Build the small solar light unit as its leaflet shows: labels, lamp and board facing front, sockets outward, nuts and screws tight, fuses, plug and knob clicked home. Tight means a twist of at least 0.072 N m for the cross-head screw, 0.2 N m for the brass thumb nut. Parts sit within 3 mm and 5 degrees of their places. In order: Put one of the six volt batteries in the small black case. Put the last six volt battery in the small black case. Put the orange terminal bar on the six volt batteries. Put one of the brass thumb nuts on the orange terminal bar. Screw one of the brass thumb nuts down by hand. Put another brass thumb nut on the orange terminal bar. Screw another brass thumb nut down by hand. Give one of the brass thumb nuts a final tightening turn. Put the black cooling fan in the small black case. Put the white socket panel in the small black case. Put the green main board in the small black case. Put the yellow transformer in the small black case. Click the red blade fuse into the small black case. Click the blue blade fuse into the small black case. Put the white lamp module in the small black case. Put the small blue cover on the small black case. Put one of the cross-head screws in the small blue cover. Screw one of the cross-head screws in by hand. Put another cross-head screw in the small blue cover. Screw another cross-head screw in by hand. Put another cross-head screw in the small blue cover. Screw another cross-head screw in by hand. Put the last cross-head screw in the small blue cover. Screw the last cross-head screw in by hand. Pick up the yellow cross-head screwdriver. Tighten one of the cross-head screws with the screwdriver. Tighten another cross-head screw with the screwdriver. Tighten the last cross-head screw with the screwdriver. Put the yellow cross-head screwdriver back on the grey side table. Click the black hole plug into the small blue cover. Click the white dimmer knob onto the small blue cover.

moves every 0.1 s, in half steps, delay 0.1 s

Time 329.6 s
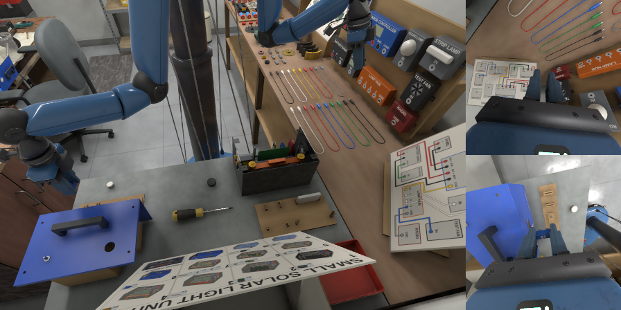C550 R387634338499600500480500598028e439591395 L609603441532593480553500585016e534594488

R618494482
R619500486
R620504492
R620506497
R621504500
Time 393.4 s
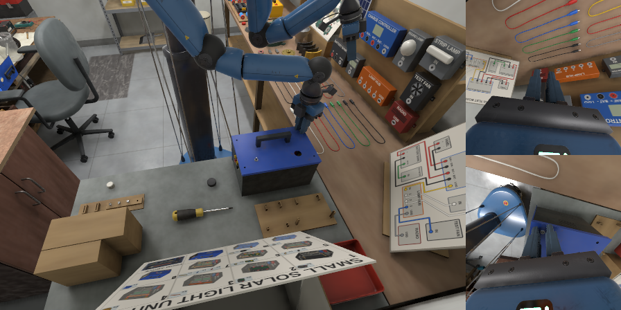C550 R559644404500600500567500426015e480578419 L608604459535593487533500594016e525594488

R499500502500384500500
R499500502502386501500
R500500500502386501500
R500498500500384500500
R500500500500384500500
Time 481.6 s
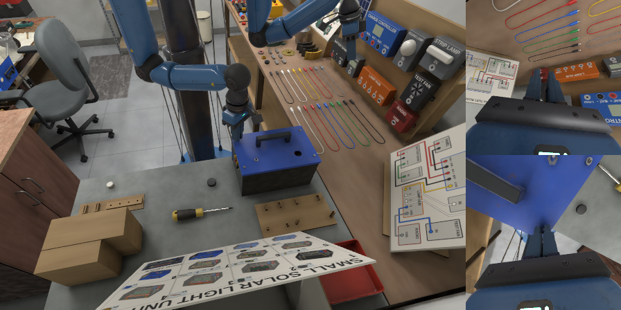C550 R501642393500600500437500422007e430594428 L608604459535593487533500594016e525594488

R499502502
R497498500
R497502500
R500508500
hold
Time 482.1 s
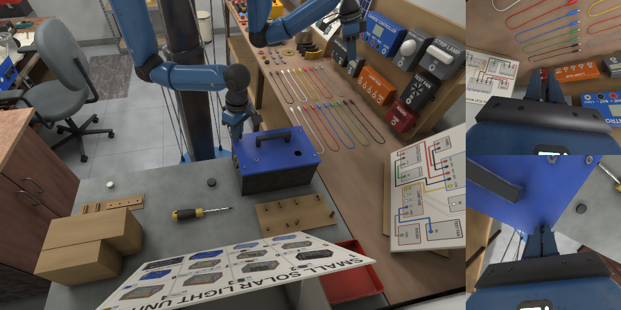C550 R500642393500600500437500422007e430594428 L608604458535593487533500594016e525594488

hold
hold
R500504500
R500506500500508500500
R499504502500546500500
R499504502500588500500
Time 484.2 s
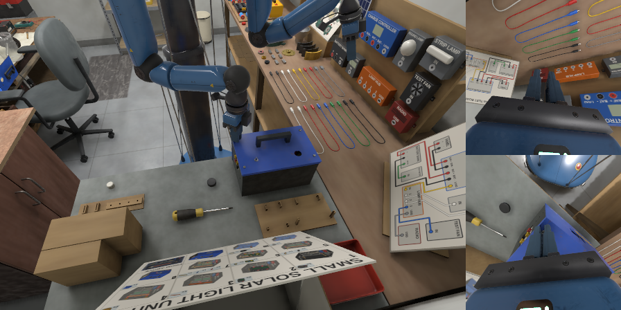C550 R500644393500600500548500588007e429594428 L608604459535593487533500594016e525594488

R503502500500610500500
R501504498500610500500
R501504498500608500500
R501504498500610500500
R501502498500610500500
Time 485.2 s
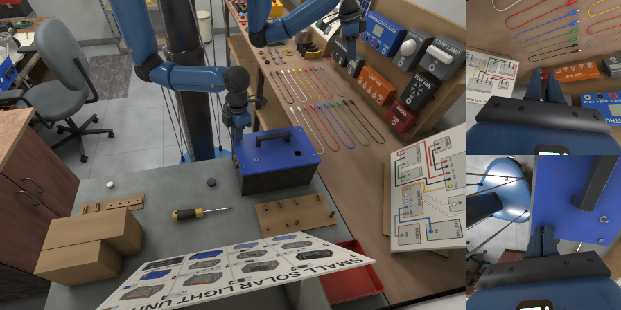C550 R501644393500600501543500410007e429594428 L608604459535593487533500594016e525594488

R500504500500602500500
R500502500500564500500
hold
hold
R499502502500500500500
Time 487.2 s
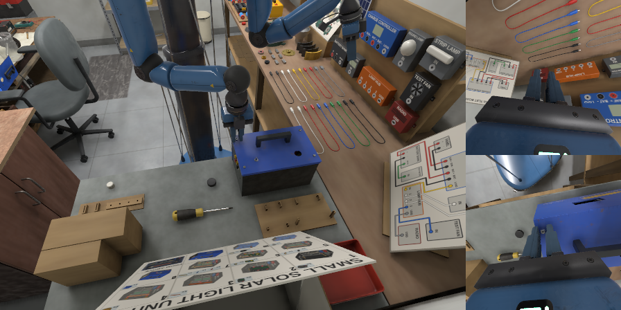C550 R500643393500600500595500530015e429594428 L608604459535593487533500594016e525594488

R500500500500392500500
R500500500500392500500
R500500500500392500500
R500498500500392500500
R500498500499392502500
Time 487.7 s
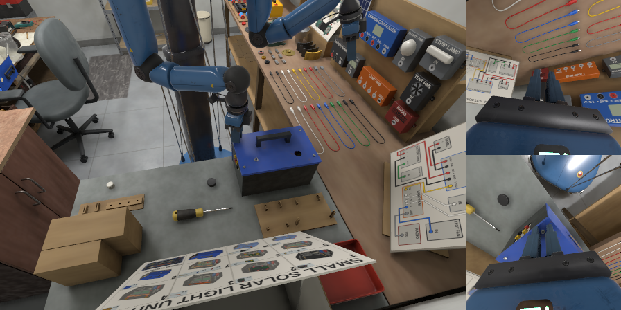C550 R501644393500600500532500595015e429594428 L608604459535593487533500594016e525594488

R500500500499392502500
R500500500500392500500
R500500500500392500500
R497500500500392500500
R497500500500392500500
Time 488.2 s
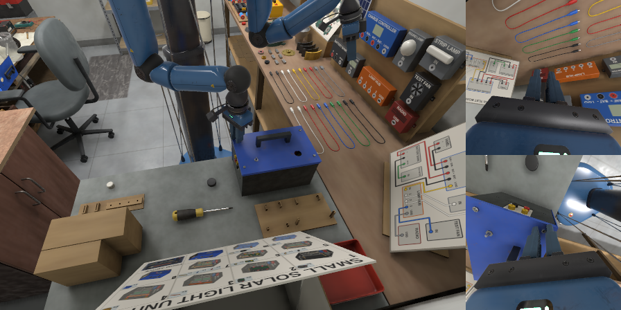C550 R501644393500600500426500568015e429594428 L608604459535593487533500594016e525594488

R500500500500392500500
R500500500500392500500
R500498500500392500500
R500498500500392500500
R500500500500392500500
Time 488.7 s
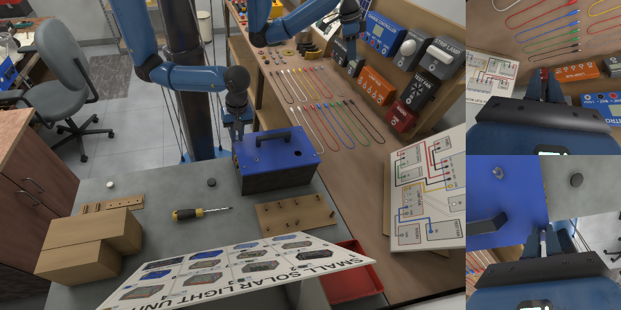C550 R500643393500600500405500470015e429594428 L608604459535593487533500594016e525594488

R500500500500398500500
R500500500500438500500
R500500500500480500500
hold
hold
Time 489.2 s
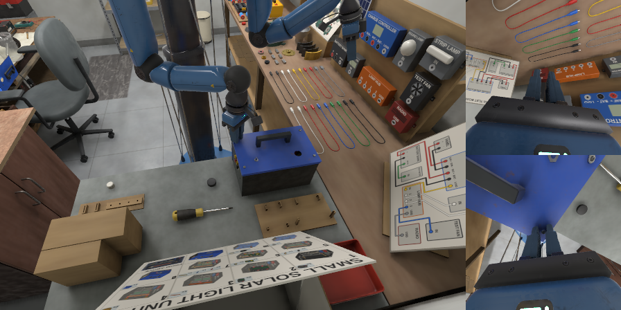C550 R500644393500600500438500422015e429594428 L608604459535593487533500594016e525594488

R500500500500500500485
hold
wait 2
R499498502500508500500
R499498502500548500500
R499498502500588500500
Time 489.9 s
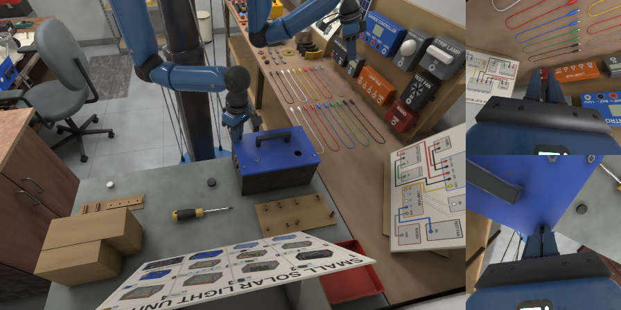C550 R500644393500600500436500423008e429594428 L608604458535593487533500594016e525594488

R499498502500604500500
R500498503500608500500
R500498503500608500500
R502498501500608500500
R502498501500608500500
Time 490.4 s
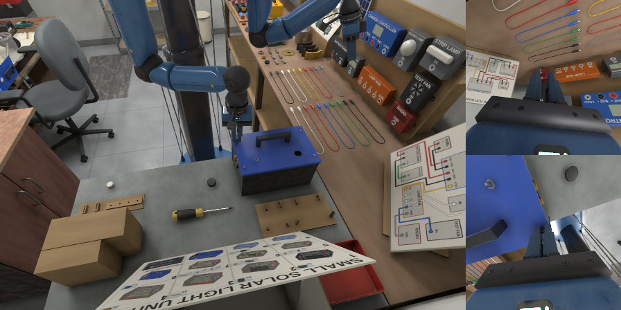C550 R500644393500600500400500508008e429594428 L608604458535593487533500594016e525594488

R502498501500608500500
R502498501501608498500
R502498501501608498500
R502498501500608500500
R502498501500608500500
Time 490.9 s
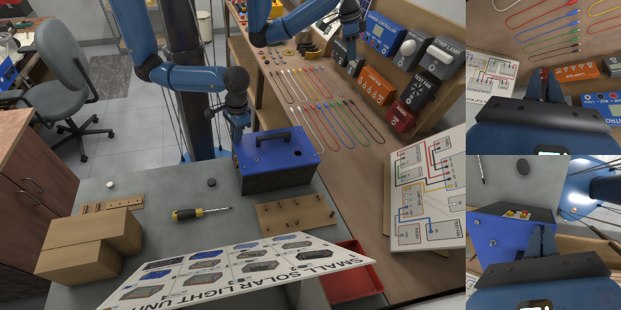C550 R500644393500600500457500590008e429594428 L608604458535593487533500594016e525594488

R503498500500608500500
R503498500500608500500
R503498500498608499500
R503498500498608499500
R503498500500608500500
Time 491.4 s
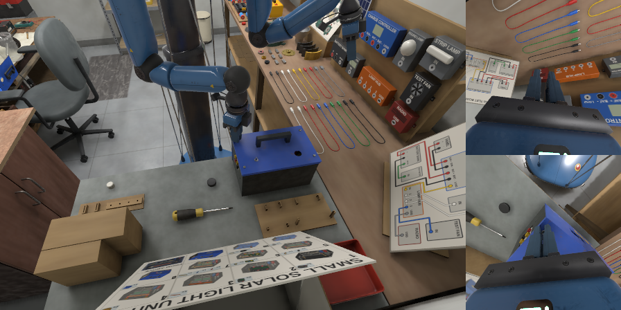C550 R500644393500600500556500583008e429594428 L608604459535593487533500594016e525594488

R503498500500608500500
R501498498498608499500
R501498498498608499500
R501498498500610500500
R501498498500610500500
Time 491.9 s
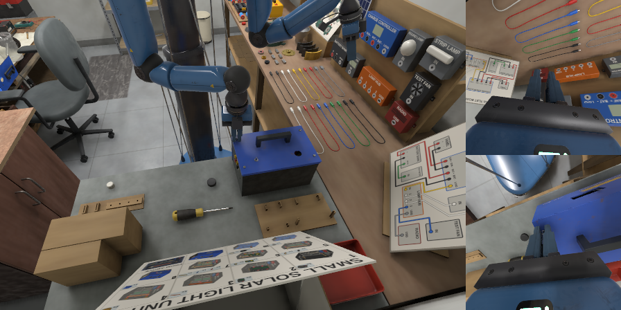C550 R500644393500600500600500493008e429594428 L608604459535593487533500594016e525594488

R501498498498608499500
R501498498498608499500
R500498500500608500500
R500498500500608500500
R500498500500608500500
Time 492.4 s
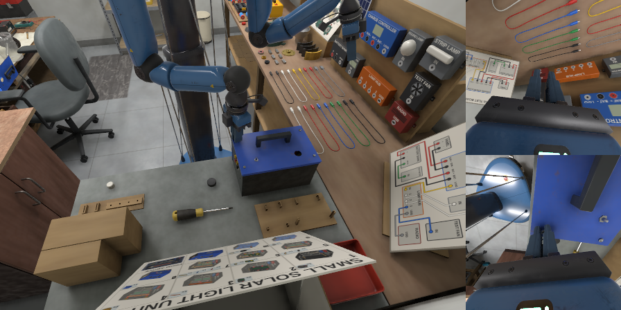C550 R500644393500600500552500415008e429594428 L608604459535593487533500594016e525594488

R500498500500600500500
R500498500500562500500
hold
R500498500500504500500
hold
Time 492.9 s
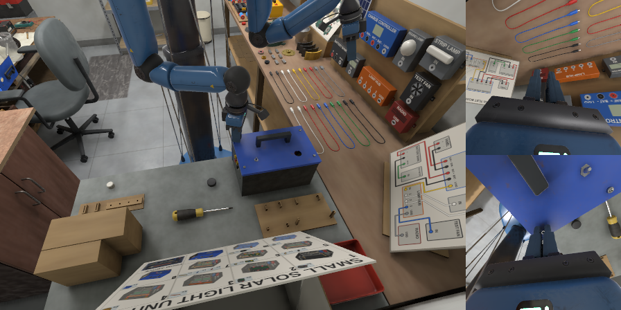C550 R500644393500600500476500403008e429594428 L608604458535593487533500594016e525594488

hold
R500498500500498500510
R500498500500498500507
hold
hold
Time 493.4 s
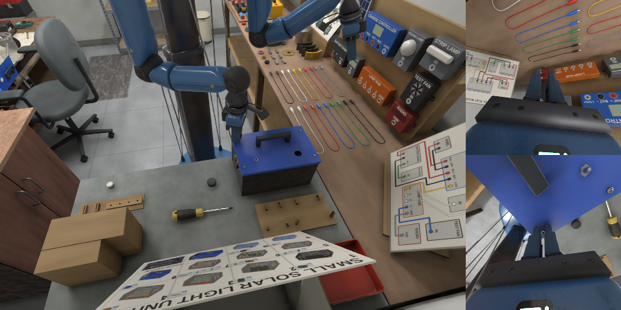C550 R501644393500600500476500403011e429594428 L608604459535593487533500594016e525594488

R499500502500494500500
R499500502500454500500
R500500500500412500500
R500500500500396500500
R500500500500392500500
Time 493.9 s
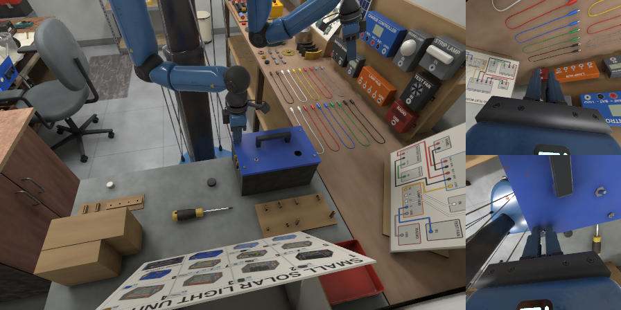C550 R501644393500600500521500402015e429594428 L608604459535593487533500594016e525594488

R499500502500392500500
R500500500500392500500
R500500500500392500500
R500500500500392500500
R500500500500392500500
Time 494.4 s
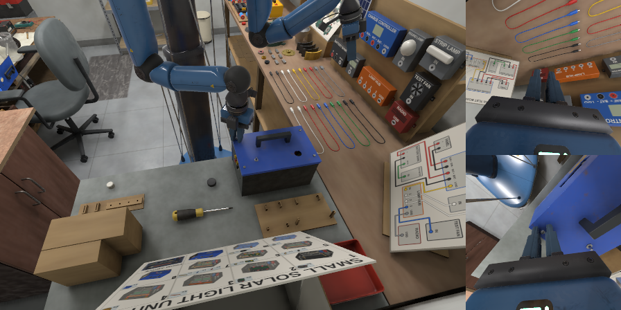C550 R501644393500600500595500469015e429594428 L608604459535593487533500594016e525594488

R500498500500392500500
R500498500500392500500
R500500500500392500500
R500500500500392500500
R497500500500392500500
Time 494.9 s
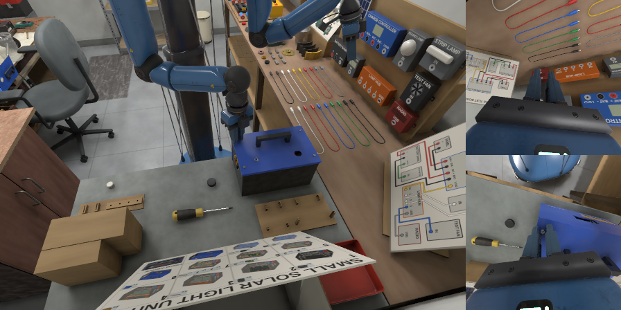C550 R501644393500600500575500566015e429594428 L608604459535593487533500594016e525594488

R497500500500392500500
R500500500500392500500
R500498500500392500500
R500498500500392500500
R500500500500392500500
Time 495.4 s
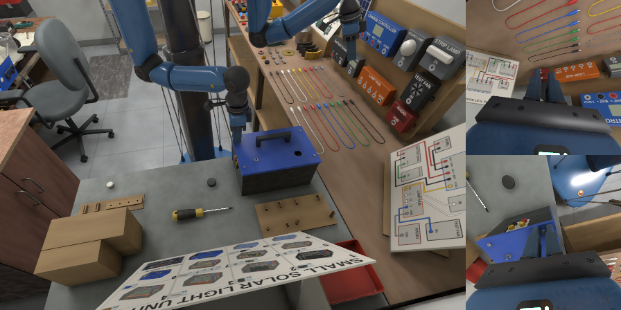C550 R500644393500600500480500598015e429594428 L608604459535593487533500594016e525594488

R500500500500392500500
R500500500500392500500
R500500500500392500500
R500500500500392500500
R500498500498392499500
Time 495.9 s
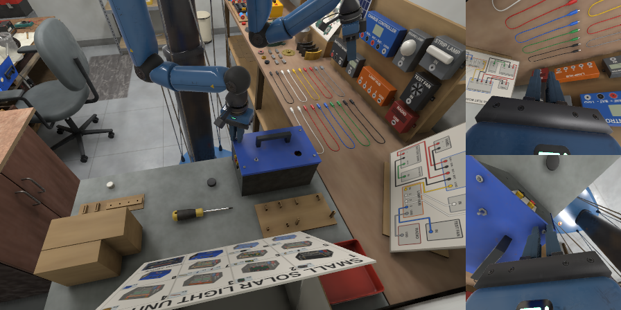C550 R500644393500600500405500532015e429594428 L608604459535593487533500594016e525594488

R500498500498392499500
R500500500500392500500
R500500500500392500500
R500500500500398500500
R499500502500438500500
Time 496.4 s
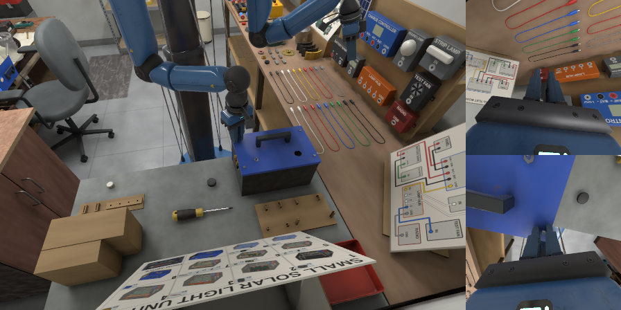C550 R500644393500600500425500434015e429594428 L608604459535593487533500594016e525594488

R500500500500480500500
hold
hold
R500498500500500500485
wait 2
R499500502
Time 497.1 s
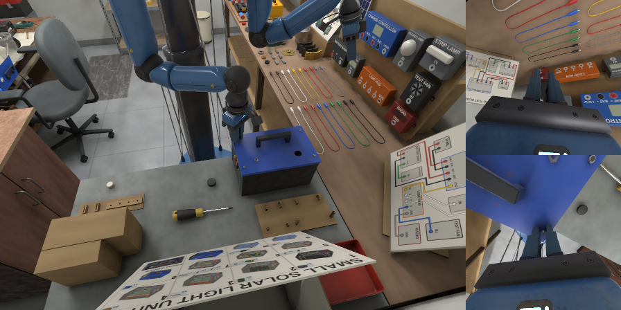C550 R501644393500600500438500422015e429594428 L608604459535593487533500594016e525594488

hold
hold
R499500502500508500500
R499500502500548500500
R499500502500588500500
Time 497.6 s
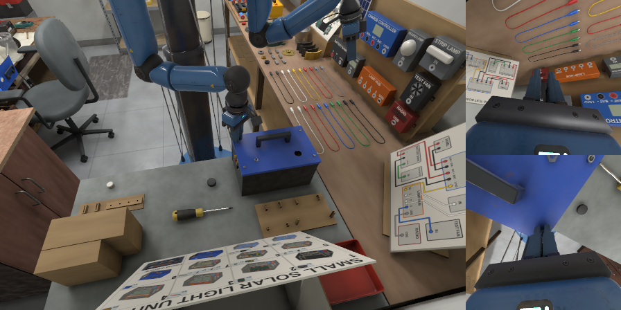C550 R500644393500600500437500422007e429594428 L608604458535593487533500594016e525594488

R499500502500604500500
R500500503500608500500
R502500501500608500500
R502500501501608498500
R502500501501608498500
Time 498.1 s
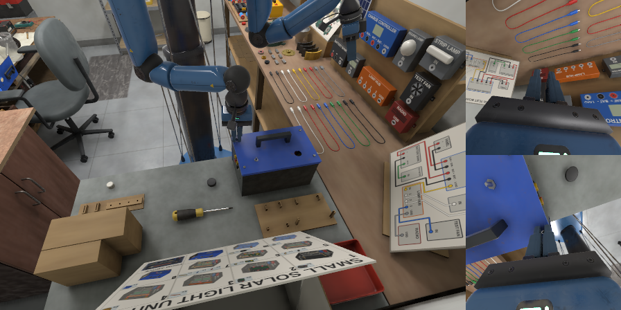C550 R500644393500600499400500508007e429594428 L608604458535593487533500594016e525594488

R502500501500608500500
R502500501500608500500
R502500501501608498500
R502500501501608498500
R502500501500608500500
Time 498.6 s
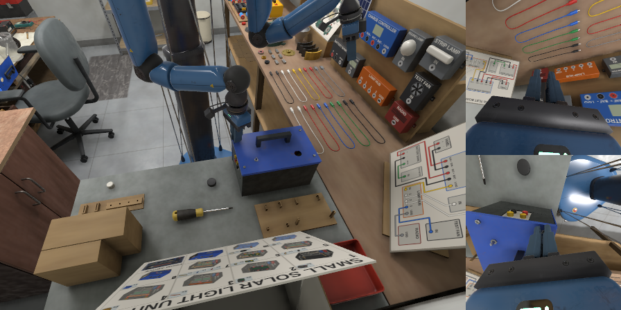C550 R500644393500600500457500590007e429594428 L608604458535593487533500594016e525594488

R502500501500608500500
R503500500501608498500
R503500500501608498500
R503500500500608500500
R503500500500608500500
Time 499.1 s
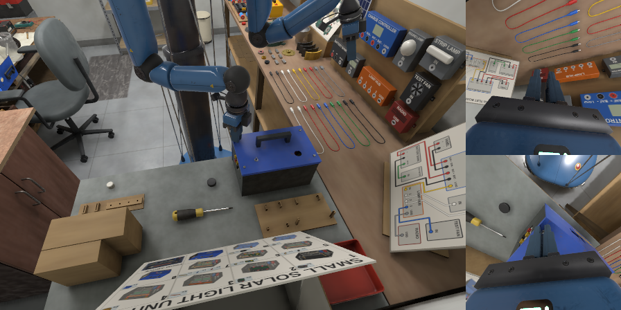C550 R500644393500600500548500588007e429594428 L608604459535593487533500594016e525594488

R503500500500608500500
R501500498498608499500
R501500498498608499500
R501500498500608500500
R501500498500608500500
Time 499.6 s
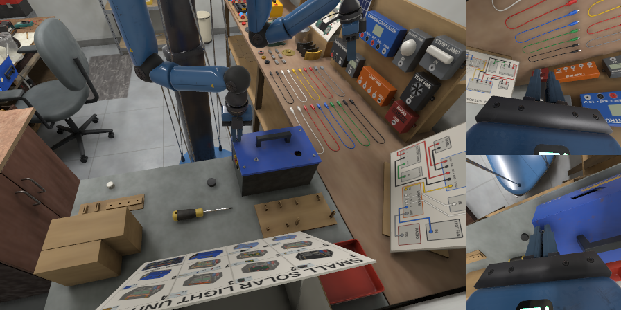C550 R500644393500600500600500492007e429594428 L608604459535593487533500594016e525594488

R501500498498608499500
R500500500498608499500
R500500500500608500500
R500500500500608500500
R500500500500608500500
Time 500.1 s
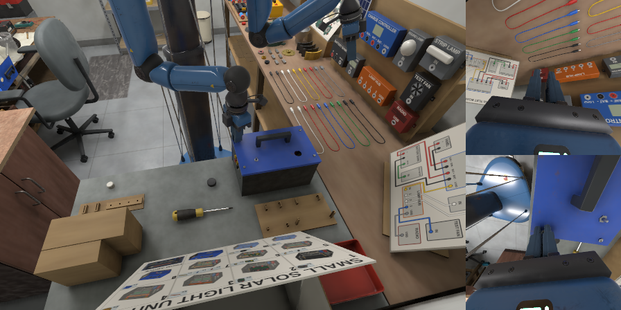C550 R500644393500600500543500410007e429594428 L608604459535593487533500594016e525594488

R500500500500602500500
R500500500500562500500
R500500500500520500500
hold
hold
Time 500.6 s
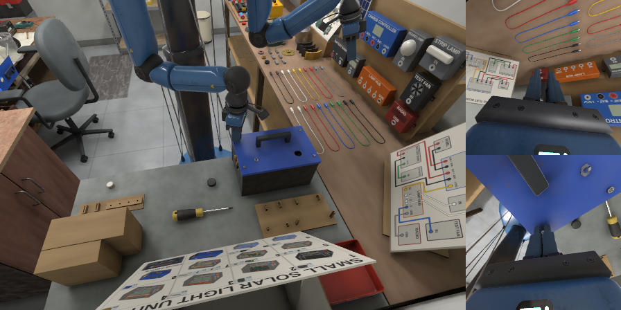C550 R500644393500600500475500403007e429594428 L608604459535593487533500594016e525594488

R500500500500500500510
R500500500500500500508
hold
hold
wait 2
R500500500500474500500
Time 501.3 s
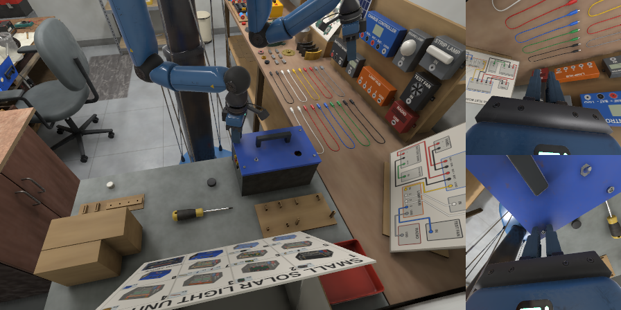C550 R500644393500600500475500403015e429594428 L608604459535593487533500594016e525594488

R500500500500426500500
R500498500500394500500
R499498502500386500500
R499500502500384500500
R500500500500384500500
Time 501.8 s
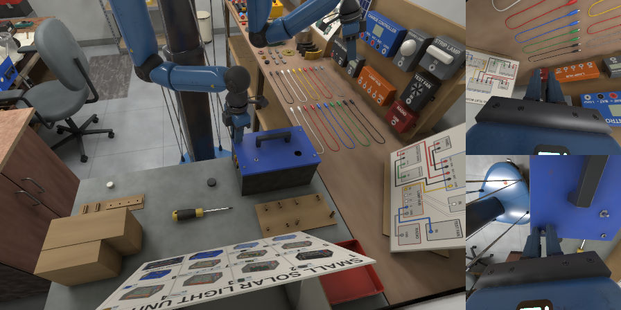C550 R500644393500600500554500416015e429594428 L608604459535593487533500594016e525594488

R500500500500384500500
R500500500500384500500
R500500500500384500500
R500500500500386500500
R500500500500386500500
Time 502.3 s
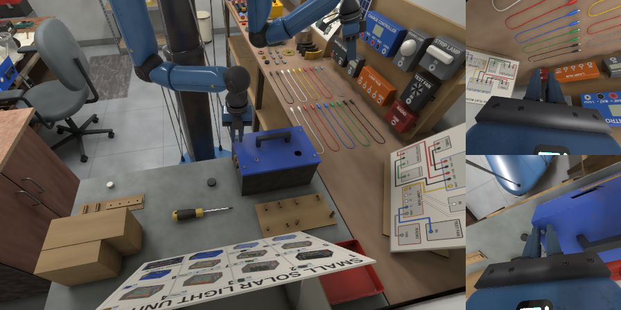C550 R500644393500600500600500501015e429594428 L608604459535593487533500594016e525594488

R500498500500384500500
R500498500500384500500
R500500500500384500500
R500500500500384500500
R500500500500386500500
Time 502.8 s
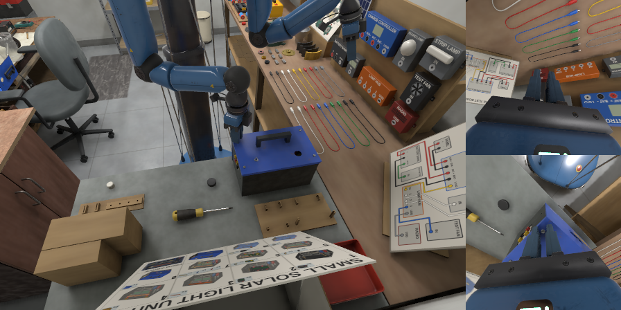C550 R501644393500600500532500595015e429594428 L608604459535593487533500594016e525594488

R500500500500384500500
R500500500500384500500
R500500500500386500500
R500498500500384500500
R499498502500384500500
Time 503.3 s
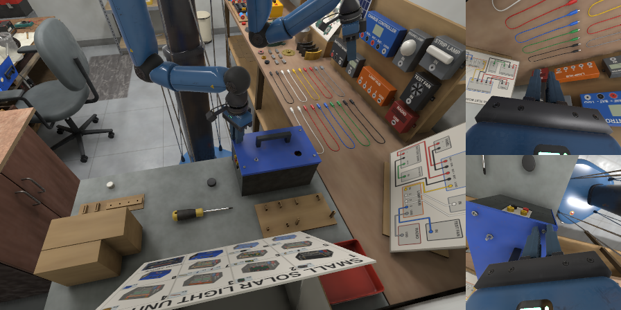C550 R501644393500600501429500571015e429594428 L608604459535593487533500594016e525594488

R499500502498384499500
R498500499498384499500
R498500499500384500500
R500500500500386500500
R500500500500384500500
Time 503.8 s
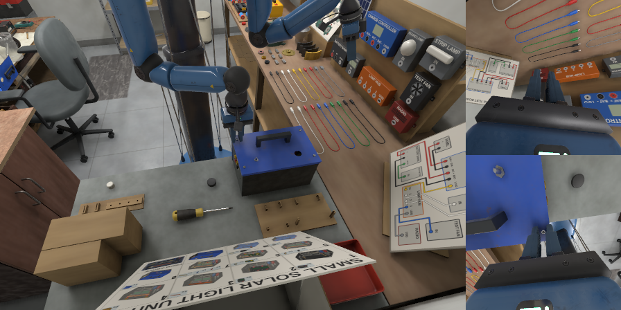C550 R500644393500600500406500467015e429594428 L608604459535593487533500594016e525594488

R500498500500410500500
R500498500500458500500
hold
hold
R500500500500502500485
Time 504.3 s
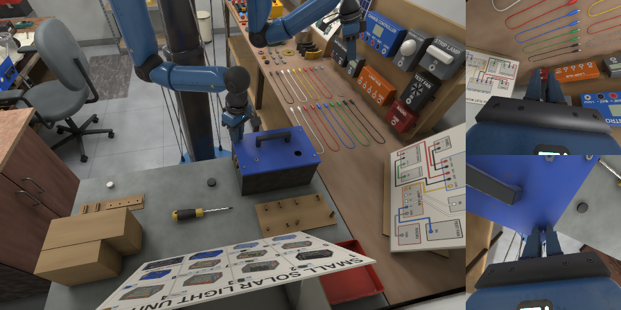C550 R500644393500600500435500424015e429594428 L608604459535593487533500594016e525594488

hold
hold
hold
hold
hold
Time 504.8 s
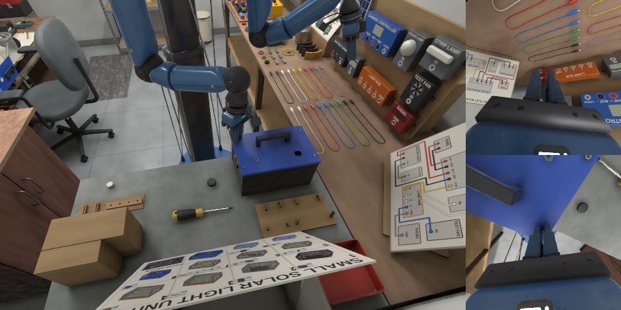C550 R500644393500600500434500425007e429594428 L608604459535593487533500594016e525594488

R500500500500508500500
R500500500500548500500
R500500500500594500500
R500500500500612500500
R502500501500614500500
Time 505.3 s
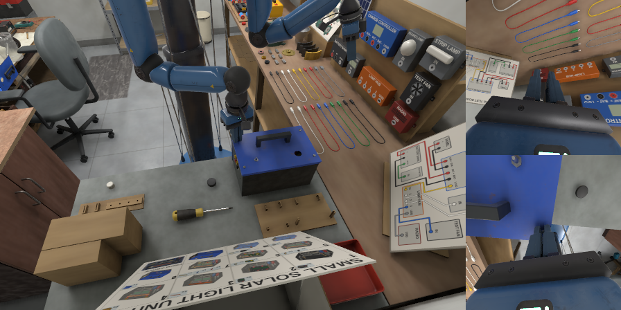C550 R500644393500600500407500465007e429594428 L608604458535593487533500594016e525594488

R502500501500616500500
R502500501500616500500
R502500501500616500500
R502500501500616500500
R502500501500616500500
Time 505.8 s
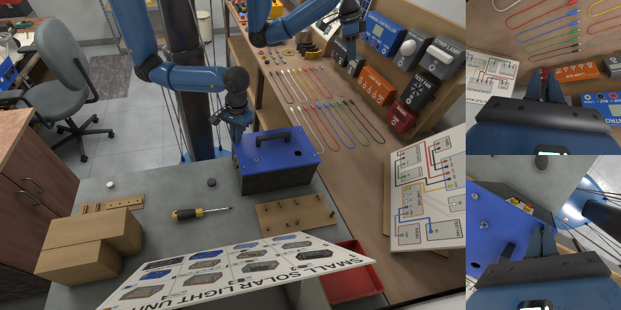C550 R500644393500600500427500569007e429594428 L608604458535593487533500594016e525594488

R502500501500614500500
R502500501500614500500
R502500501500616500500
R503500500500616500500
R503500500500616500500
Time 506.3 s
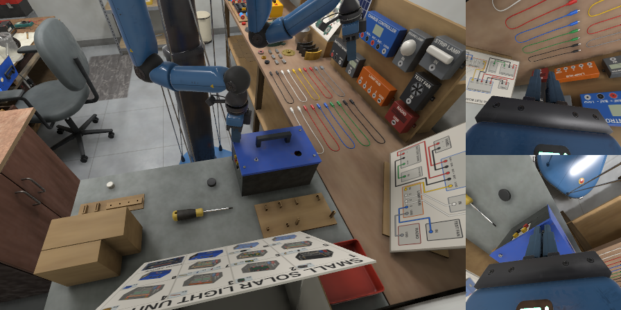C550 R500644393499600500530500595007e429594428 L608604458535593487533500594016e525594488

R503500500498616499500
R503500500498614499500
R503500500498614499500
R501500498500616500500
R501500498501616498500
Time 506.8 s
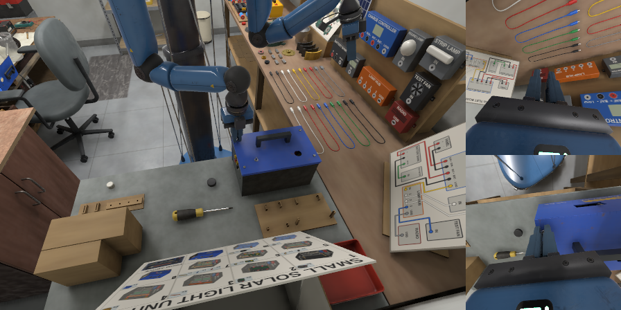C550 R500644393499600500599501516007e429594428 L608604459535593487533500594016e525594488

R501500498498616499500
R501500498498616499500
R501500498500616500500
R500500500500616500500
R500500500500616500500
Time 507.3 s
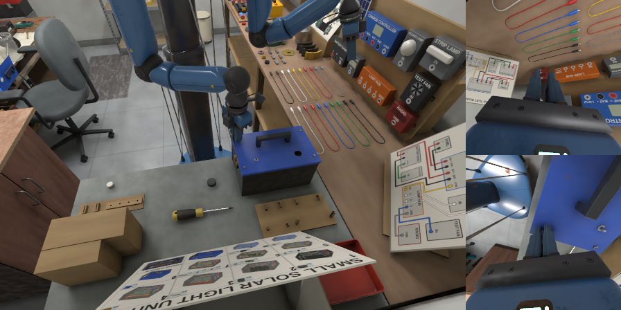C550 R500644393500600500557500418007e429594428 L608604459535593487533500594016e525594488

R500500500500616500500
R500500500500608500500
R500500500500566500500
hold
hold
